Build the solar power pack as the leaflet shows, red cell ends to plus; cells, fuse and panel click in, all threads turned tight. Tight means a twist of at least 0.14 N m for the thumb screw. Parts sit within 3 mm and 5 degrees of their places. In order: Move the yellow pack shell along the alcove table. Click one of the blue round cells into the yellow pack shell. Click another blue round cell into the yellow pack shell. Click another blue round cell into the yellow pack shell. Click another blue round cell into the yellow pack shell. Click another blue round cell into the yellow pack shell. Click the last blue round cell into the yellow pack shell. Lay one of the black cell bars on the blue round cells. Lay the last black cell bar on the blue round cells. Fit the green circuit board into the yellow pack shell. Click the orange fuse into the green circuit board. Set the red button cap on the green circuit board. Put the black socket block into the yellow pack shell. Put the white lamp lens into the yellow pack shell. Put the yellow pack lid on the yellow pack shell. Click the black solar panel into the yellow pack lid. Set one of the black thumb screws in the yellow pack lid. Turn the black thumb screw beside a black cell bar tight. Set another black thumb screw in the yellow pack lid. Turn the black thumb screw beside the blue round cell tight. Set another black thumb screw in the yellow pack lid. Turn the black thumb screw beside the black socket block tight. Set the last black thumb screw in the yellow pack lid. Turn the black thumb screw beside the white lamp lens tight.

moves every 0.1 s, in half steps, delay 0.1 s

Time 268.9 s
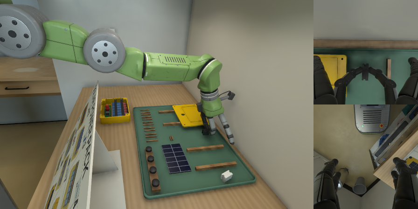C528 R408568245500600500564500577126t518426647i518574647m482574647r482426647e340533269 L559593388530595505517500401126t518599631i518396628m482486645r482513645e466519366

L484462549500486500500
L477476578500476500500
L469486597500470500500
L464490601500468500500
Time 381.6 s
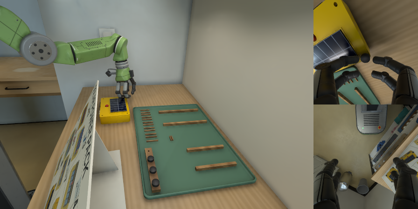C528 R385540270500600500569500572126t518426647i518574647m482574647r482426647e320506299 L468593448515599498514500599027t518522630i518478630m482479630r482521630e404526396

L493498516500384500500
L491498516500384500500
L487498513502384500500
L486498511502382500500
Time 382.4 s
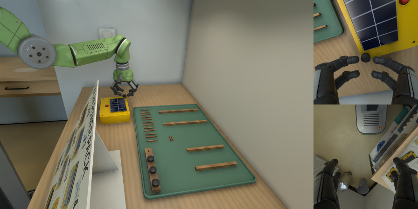C528 R385540270500600500569500572126t518426647i518574647m482574647r482426647e320506299 L463593454502599515401500511027t518522630i518478630m482479630r482521630e404528394

L482500495500394500500
L486498493500410500500
L488498494500432502500
L492498496500454500500
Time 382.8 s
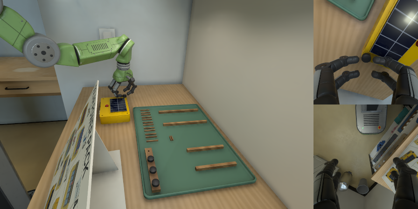C528 R385540270500600500569500572126t518426647i518574647m482574647r482426647e320506299 L460593453491599512421500439027t518522630i518478630m482479630r482521630e407527396

L496498496500474500500
hold
L498498500
hold
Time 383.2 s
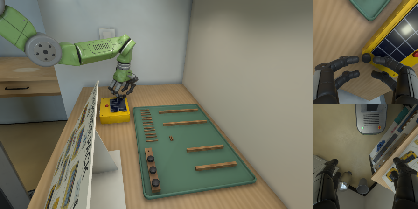C528 R385540270500600500569500572126t518426647i518574647m482574647r482426647e320506299 L459593452488599510436500423027t518522630i518478630m482479630r482521630e408527396

hold
Lt500494500i500505500m500505500r500495500
Lt500489500i500511500m500511500r500490500
Lt500498499i500503499m500503499r500498499
Lt500498498i500504497m500504497r500496497
Lt500495495i500507494m500505495r500494495
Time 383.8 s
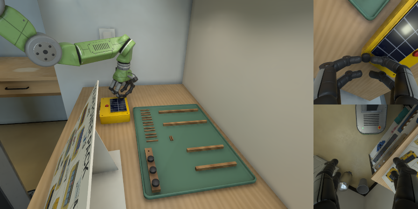C528 R385540270500600500569500572126t518426647i518574647m482574647r482426647e320506299 L459593452488599510436500423017t518517631i518484631m482486630r482515630e408527396

Li500508495m500507496
L500498502500522500500t500495498i500506498m500504499r500496499
L506498504500564498500t500495499i500505499m500501501r500499501
L510498506500596498500
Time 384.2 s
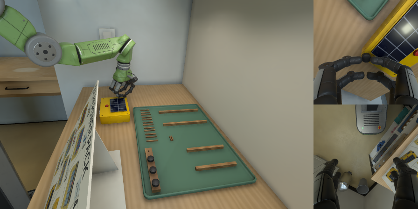C528 R385540270500600500569500572126t518426647i518574647m482574647r482426647e320506299 L459593452488599510432499427016t518516629i518485628m482491626r482510626e408527396

L510500504502606500500
L512502502502606500500t500497498i500504499m500498501r500501501
L512502500500606500500
L512502497500608500500
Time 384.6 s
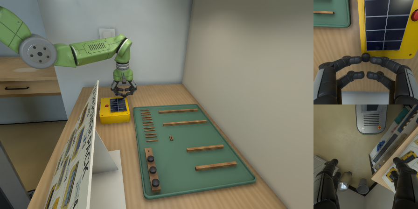C528 R385540270500600500569500572126t518426647i518574647m482574647r482426647e320506299 L463592454499599516400500491015t518515630i518484629m482490627r482510627e405528394

L510502492500608500500t500498499i500503499m500498501r500502501
L508502490500606500500
L506502488500606500500
L503502486500608500500
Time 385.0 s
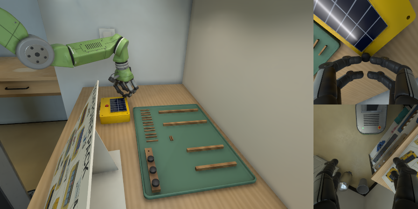C528 R386540270500600500569500572126t518426647i518574647m482574647r482426647e320506299 L466592453510599512423500564015t518515629i518484629m482488628r482512628e403528393

L501502486500608500500t500499500
L499502484500608500500i500504499
L495502484500606500500
L493502486498606500500
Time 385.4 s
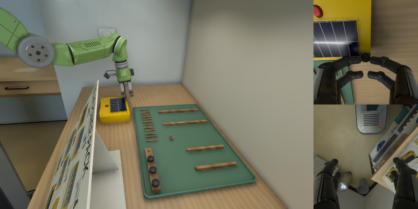C528 R385540270500600500569500572126t518426647i518574647m482574647r482426647e320506299 L468592450515599503482500598015t518515629i518484629m482487628r482512628e403527395

L491502486498608500500
L489502488500600500500
L488502492500588500500
L488502494498570500500
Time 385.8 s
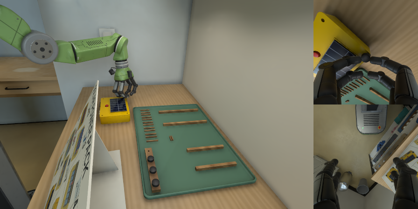C528 R385540270500600500569500572126t518426647i518574647m482574647r482426647e320506299 L467592446513599491556500583015t518515629i518484629m482487628r482512628e405525397

L490502496498552500500
L492502498500532500500
hold
Lt500496499i500506498m500503499r500498499
